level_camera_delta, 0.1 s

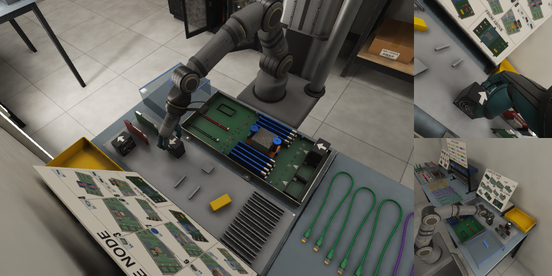R -144 633 432, 0 100 0, -67 0 -75, 32, tips 12 16 105, 19 60 105, 4 61 105. Base. Camera 684, -4 81 58, 100 5 0

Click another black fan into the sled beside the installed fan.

R500492500500500500485t503533488i498477492m500487496 B500500500
